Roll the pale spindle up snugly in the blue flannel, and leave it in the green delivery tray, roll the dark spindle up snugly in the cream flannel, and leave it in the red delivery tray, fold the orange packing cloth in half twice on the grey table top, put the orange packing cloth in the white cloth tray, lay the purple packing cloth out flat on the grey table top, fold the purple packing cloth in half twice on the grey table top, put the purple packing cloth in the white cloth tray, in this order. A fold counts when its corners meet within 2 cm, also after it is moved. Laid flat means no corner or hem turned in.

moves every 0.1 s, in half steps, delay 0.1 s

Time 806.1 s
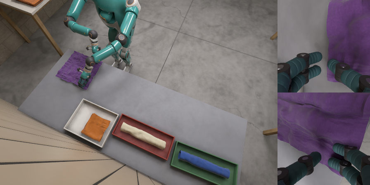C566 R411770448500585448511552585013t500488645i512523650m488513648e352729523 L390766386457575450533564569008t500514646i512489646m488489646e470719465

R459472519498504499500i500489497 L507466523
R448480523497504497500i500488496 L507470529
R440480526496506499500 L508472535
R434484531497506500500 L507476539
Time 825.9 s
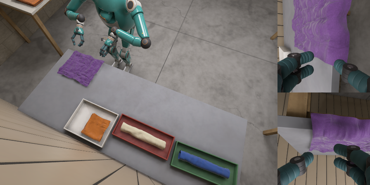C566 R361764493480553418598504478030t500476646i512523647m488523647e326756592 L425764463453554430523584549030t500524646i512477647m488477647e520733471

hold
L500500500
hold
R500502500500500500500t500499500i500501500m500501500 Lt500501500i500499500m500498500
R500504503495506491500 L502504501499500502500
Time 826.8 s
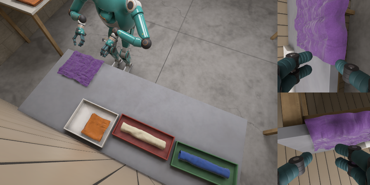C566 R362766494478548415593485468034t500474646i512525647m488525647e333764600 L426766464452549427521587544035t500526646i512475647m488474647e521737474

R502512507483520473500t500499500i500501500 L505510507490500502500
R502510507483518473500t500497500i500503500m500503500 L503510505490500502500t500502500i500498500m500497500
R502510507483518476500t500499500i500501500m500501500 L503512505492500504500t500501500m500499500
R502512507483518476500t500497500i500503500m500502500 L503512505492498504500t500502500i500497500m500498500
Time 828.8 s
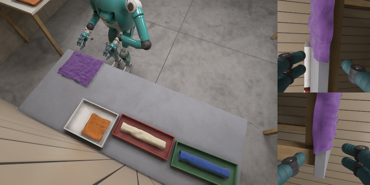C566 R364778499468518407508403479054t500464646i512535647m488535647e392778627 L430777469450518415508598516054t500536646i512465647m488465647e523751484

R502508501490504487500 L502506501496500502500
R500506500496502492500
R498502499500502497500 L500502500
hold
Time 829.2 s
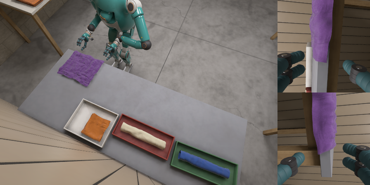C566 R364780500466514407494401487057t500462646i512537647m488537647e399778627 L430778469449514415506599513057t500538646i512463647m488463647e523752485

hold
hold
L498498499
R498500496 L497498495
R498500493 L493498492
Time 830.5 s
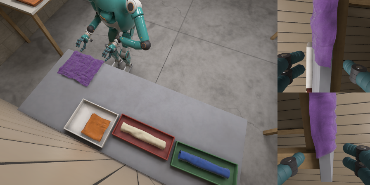C566 R362780496465514407494401487057t500462646i512537647m488537647e397779622 L427777465450515415506599513058t500538646i512463647m488463647e522752483

R496500489 L495498491
R496500489 L495498491
R495500491 L495498491
R495500491 L495498491497500500500
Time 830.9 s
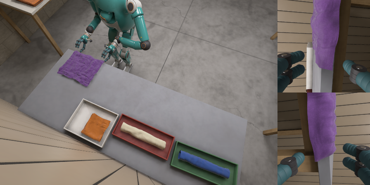C566 R362780493466514407494401487057t500462646i512537647m488537647e395780620 L426777463450515415506599513058t500538646i512463647m488463647e521751483

R496500489e488504490 L495500491e492494494
R496500489 L496500492500500500500
R495500491 L496500492
R495500491 L496500492
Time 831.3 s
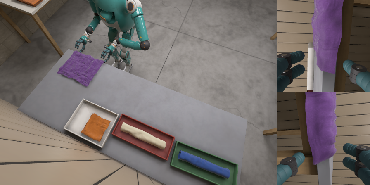C566 R360780491466514407494401487057t500462646i512537647m488537647e393781618 L425777461450514414506599512058t500538646i512463647m488463647e520750481

R494500488 L496500492
R494500488 L496500492
R495500491 L496500492
R495500491 L496500492
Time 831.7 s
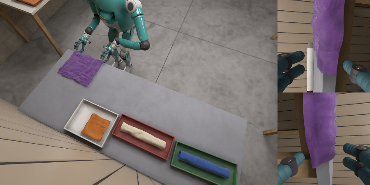C566 R359780489466514407494401487057t500462646i512537647m488537647e391782616 L424777459450514414506599512058t500538646i512463647m488463647e520750481

R495500491 L497500495
R496500489 L497500495
R496500489 L496500492
R496500489 L496500492
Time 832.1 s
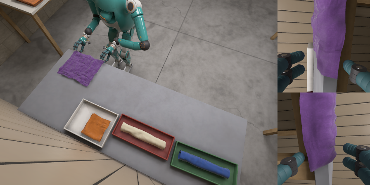C566 R358780487466514407494401487057t500462646i512537647m488537647e390782614 L423777457450514414506599512058t500538646i512463647m488463647e519749481

R495500491 L496498492
R496500492t500502500i500498500m500498500 L498498493t500498500i500501500m500501500
R498496496t500505499i500496499m500496499 L498494496t500495499i500504499m500504499
R500494500t500501500i500499500m500499500 L498492499t500499500i500501500m500501500
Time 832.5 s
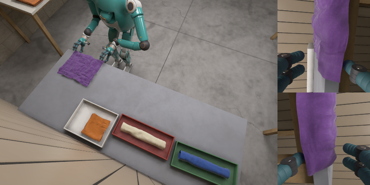C566 R357780485466514407494401487057t500462646i512537647m488536647e389783611 L423776456450514414506599512057t500538646i512463647m488463647e519749480

R502492504t500504499i500496499m500496499 L500490500t500496500i500503500m500503500
R505492507t500501500i500499500m500499500 L500492500t500499500i500501500m500501500
R504492508 L502492501
R504492508t500502500i500499500m500499500 L502494501t500495499i500504499m500504499
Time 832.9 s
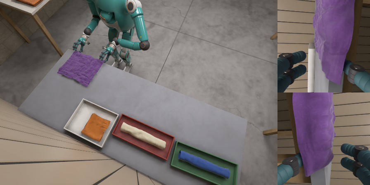C566 R358779485466514407494401487050t500466645i512533646m488533646e389783612 L423775456450514414506599513051t500534645i512466647m488466647e519748480

R504492508t500500501m500500501 L502494501t500495500i500505500m500505500
R502492507t500504500i500495500m500496500 L502494501
R502492504t500503500i500498500m500498500 Lt500500501i500500501m500500501
R502490504t500501500m500499500 L499496502t500496500i500503500m500503500e497494495
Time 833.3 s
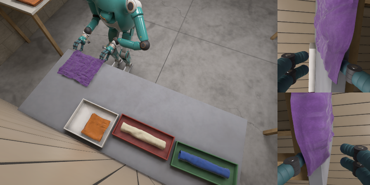C566 R358777487466514407494401487048t500467645i512532646m488532647e389782613 L423773456450514414506599512042t500530645i512470646m488470646e520748480

R502488504t500501500i500499500m500499500 L500496503t500497500i500504500m500504500
R500490503t500504500i500497500m500496500 L500496503i500503499m500503499
R500494500i500495500m500495500 Lt500494499i500505499m500505499
R501494498t500501500i500499500m500499500 Lt500499500i500501500m500501500
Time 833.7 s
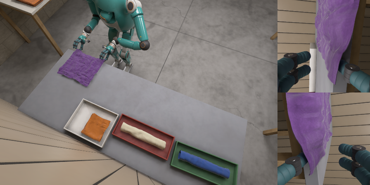C566 R359775488466514407494401487042t500470645i512530646m488530647e389782614 L423772456450514414506599512037t500527645i512473646m488473646e519747479

Rt500505499i500496499m500496499 Lt500496499i500503500m500503500
Rt500500501i500501500m500499500 Lt500502501i500500501m500500501
Rt500504500i500497500m500497500
Rt500499500i500501500m500501500
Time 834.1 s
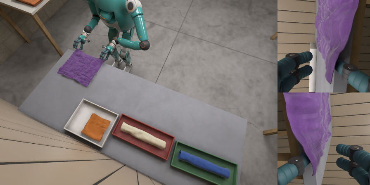C566 R359774487466514407494401487035t500474645i512526646m488526646e388782613 L423772456450514414506599512032t500524645i512475646m488475646e519747479

Ri500499500m500499500
Lt500501500
hold
Rt500501500 Lt500500499i500501500
R500502500t500505499i500497499m500497499 Lt500499500
Rt500500501i500501500m500501500 L500502500t500498500i500502500m500502500
R499504502t500503500i500498500m500498500 Lt500494499i500504499m500504499
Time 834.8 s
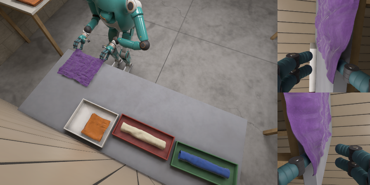C566 R359774487466514407494401487031t500476645i512524646m488524646e388782613 L423772456450514414506599512033t500526645i512475647m488475647e519747479

R499504502t500501501i500499501m500499501 L502504501t500499500i500501500m500501500
R502506501t500503500i500497501m500496501 L502504501t500496499i500503499m500503499
R502506501t500505500i500496500m500496500 L500506500t500498500i500502500m500502500
R502506501t500504500i500495500m500495500 L500506500t500496500i500504500m500504500
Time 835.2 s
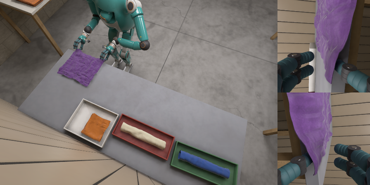C566 R359775488466514407494401487029t500477646i512524646m488523647e389782614 L423773456450514414506599512028t500523645i512478646m488477646e519748479

R499506502t500505500i500495500m500495500 Lt500496501i500504501m500504501
R499506502i500496500m500495500 L502504501t500496500i500504500m500504500
R500504500t500505500i500495500m500495500 L502506501t500496500i500505500m500505500
R502504501i500495500m500496500 L500506500t500496500i500505500m500505500
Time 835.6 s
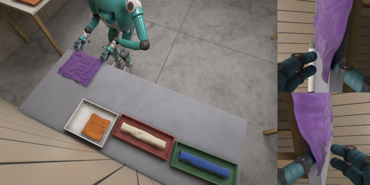C566 R359776488466514407494401487018t500482645i512518646m488517647e389782614 L423774457450514414506599512019t500518645i512482647m488481647e519748480

R502504501t500505500i500495500m500495500 L500504500t500497499i500502499m500502499
R502506501t500503500i500495500 L502504501t500498500i500502500m500502500
R500506500t500503499i500498499m500497499 L502506501t500496500i500505500m500505500
R499506502t500502500i500498500m500497500 Li500504501m500504501
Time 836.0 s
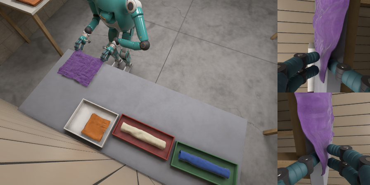C566 R359777488466514407494401487007t500488645i512512647m488512647e390782615 L423775457450514414506599512011t500514645i512486646m488486646e520749480

Rt500504500i500496500m500495500 L500504500t500496500i500505500m500505500
Lt500496500i500505500m500505500
Rt500504500i500495500m500495500 Lt500496501i500506500m500506500
Rt500505500i500495500m500495500 Lt500496500i500505500m500505500
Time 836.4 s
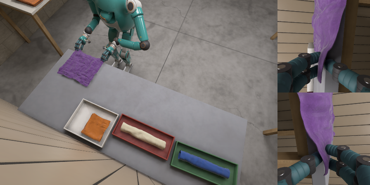C566 R359778488466514407494401487000t500491645i512509646m488508647e390782615 L423776457450514414506599512002t500510645i512491647m488491647e520749480

Ri500495500m500495500 Lt500495500i500506500m500506500
R500502500t500505500i500495500m500494500 Lt500494499i500506499m500507499
Rt500506499i500494499m500494499 Lt500494499i500506499
Rt500506497i500496498m500494497 Lt500494497i500506497m500506497
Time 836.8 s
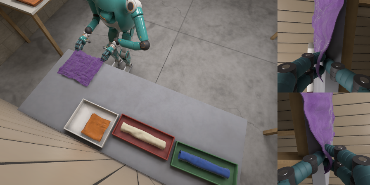C566 R359778488466514407494401487000t500493647i512505648m488505648e390782615 L423776457450514414506599512000t500507647i512495648m488494648e520749480

Rt500511495i500492497m500490496 Lt500489495i500510496m500510496
Rt500515493i500489495m500487494 Lt500485493i500513494m500512494
hold
L500502500
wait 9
R500492500501500498500 L500492500503500500500
R500482500504500498500 L500482500507500498500
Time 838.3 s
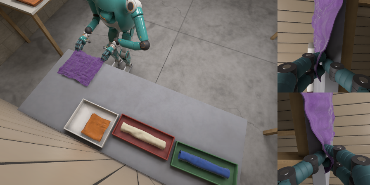C566 R359778488466514407494401487000t500494647i512504647m488504648e391782615 L423776457450514414506599512000t500506646i512495648m488495648e520749480

R500470500508500496500 L500472500508500496500
R500462500511500493500 L500462500511500496500e501470480
R502452501513500493500 L500452497513500493500e499462473
R500448500516500493500 L500448497516502493500e499460473
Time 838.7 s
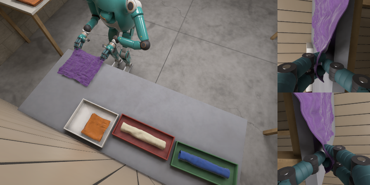C566 R359772488466520408491402482000t500494647i512504647m488504648e386782613 L424771457451520415508598518000t500506646i512495648m488496647e520745478

R500446497516500493500 L500448497516502493500e496460476
R499444494515500491500 L499444494515500491500
R498446493515500491500e468500425 L496446492515500491500
R495448491516500493500 L494448488516500493500
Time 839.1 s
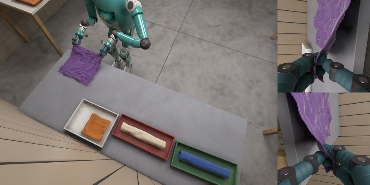C566 R359761488467532411486405471000t500494647i512504647m488504648e379783602 L423759456452533419514595530000t500506646i512495648m488496647e519736472

R494448488515500494500 L493446487516500493500
R496448486516500493500 L493446487515500491500
R496446489516500493500 L494446488515500491500e486448479
R495446491516498493500 L494448488515500494500e488446480
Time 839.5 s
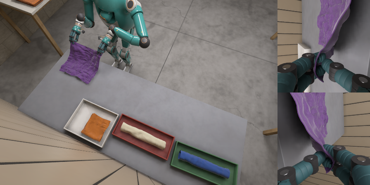C566 R358751486469542415481409462000t500494647i512504647m488504648e373782582 L422749454453543423518590539000t500506646i512495648m488496647e517727468

R496448492515500494500 L496448492513500493500
R499448494513500493500 L498448493513500493500
R500450497511500493500 L498450496511500496500
R501454496508498496500e426446448 L498456496508500496500
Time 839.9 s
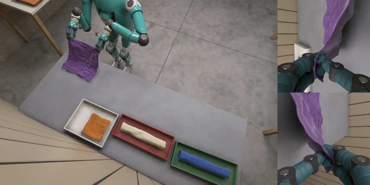C566 R357738484472554420476416452000t500494647i512504647m488504648e368775560 L421736452456554428523584549000t500505646i512495648m488496647e514716464

R502456494506498499500e351422477 L498462496507500495500
R499464494506498499500e315392500 L498468496505500497500
R494478501508502496500e342386511 L498474499505500497500
R495482503508502496500e411418502 L500476497504500498500
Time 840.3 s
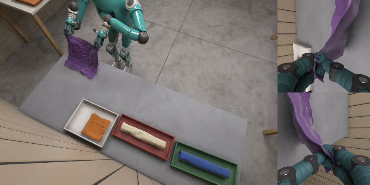C566 R357730483473557422476418448000t500494646i512504647m488504648e343758553 L421729451457559431526581553000t500505646i512495648m488496647e513710462

R499476502507500495500e459446490 L500472497504500498500
R500464497507498495500e457428483 L500462497508498496500
R498450496509498495500e447402483 L498450496509500495500
R498446499511500496500e453396482 L497446497509500495500
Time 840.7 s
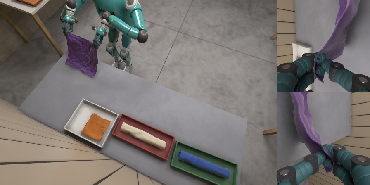C566 R356724483475562426473422444000t500494646i512504647m488504648e328742552 L421722451459563434527577557000t500505646i512495648m488496647e511705462

R500446500511500496500e467406484 L500446497509500495500
R500452500509500495500e479422488 L500452497511500496500
R498458499508498496500e486438492 L500458497508500496500
R498468499505498497500e491454495 L500468500505500497500e494470501
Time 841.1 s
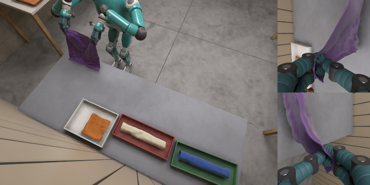C566 R356713483477569431470428438000t500494646i512504647m488504648e320722548 L421711451461569439530572563000t500505646i512495648m488496647e508698461

R500480500504500498500e495470496 L499480502504500498500e499472502
R500488500501500498500e500484497 L500488500
Re500496500
hold
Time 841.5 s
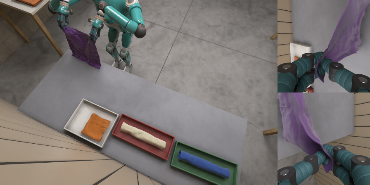C566 R356707483478571433469430436000t500494646i512504647m488504648e319714548 L421706451462572442531569565000t500505646i512495648m488496647e507693461

hold
B498500500
B489500500
R502500501 B475500500
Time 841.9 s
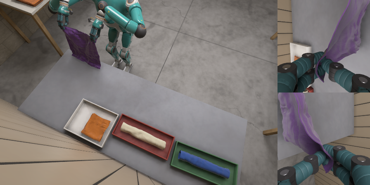C566 R356708483478571433469430436000t500494646i512504647m488504648e319714548 L421706451462572442531569565000t500505646i512495648m488496647e507693461

B464500500
B463500499
B474500499
hold
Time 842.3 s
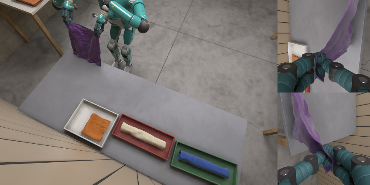C566 R363707497478571433469430436000t500494646i512504647m488504648e325715560 L427705465462571441531570565000t500505646i512495648m488496647e513693473

hold
hold
hold
hold
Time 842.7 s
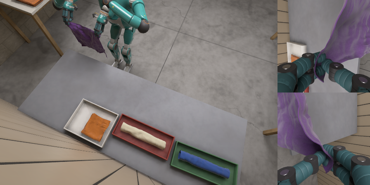C566 R362708496478571433469430436000t500494646i512504647m488504648e325715562 L427706464462572442531569565000t500505646i512495648m488496647e514693475

hold
hold
hold
hold
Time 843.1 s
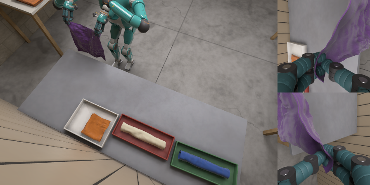C566 R362708497478571433469430436000t500494646i512504647m488504648e325715562 L427706464462572442531569565000t500505646i512495648m488496647e513693475

hold
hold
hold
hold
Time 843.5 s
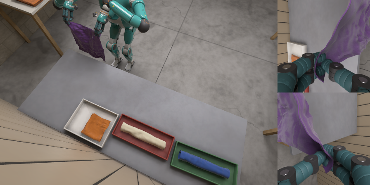C566 R362708497478571433469430436000t500494646i512504647m488504648e325715562 L427706465462572442531569565000t500505646i512495648m488496647e513693475

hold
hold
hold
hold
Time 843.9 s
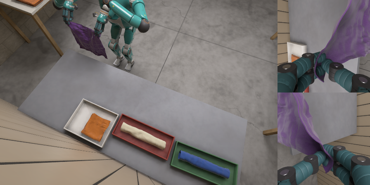C566 R362708497478571433469430436000t500494646i512504647m488504648e325715562 L427706465462572442531569565000t500505646i512495648m488496647e513693475

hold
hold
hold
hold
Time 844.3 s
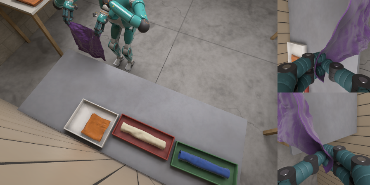C566 R362708497478571433469430436000t500494646i512504647m488504648e325715562 L427706465462572442531569565000t500505646i512495648m488496647e513693475

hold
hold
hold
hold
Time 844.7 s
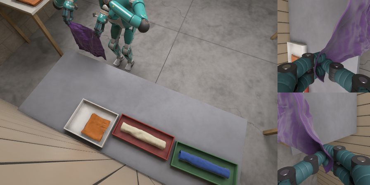C566 R362708497478571433469430436000t500494646i512504647m488504648e325715562 L427706465462572442531569565000t500505646i512495648m488496647e513693475

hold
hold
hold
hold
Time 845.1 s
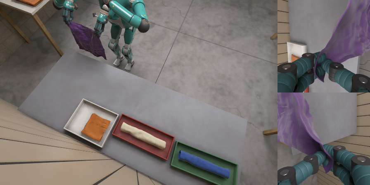C566 R362708497478571433469430436000t500494646i512504647m488504648e325715562 L427706465462572442531569565000t500505646i512495648m488496647e513693475

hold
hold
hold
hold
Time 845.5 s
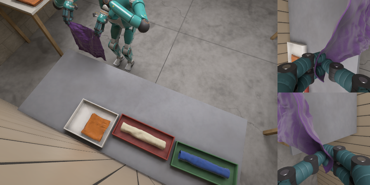C566 R362708497478571433469430436000t500494646i512504647m488504648e325715562 L427706465462572442531569565000t500505646i512495648m488496647e513693475

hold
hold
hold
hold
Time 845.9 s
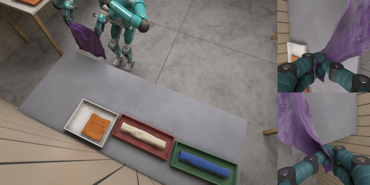C566 R362708497478571433469430436000t500494646i512504647m488504648e325715562 L427706465462572442531569565000t500505646i512495648m488496647e513693475

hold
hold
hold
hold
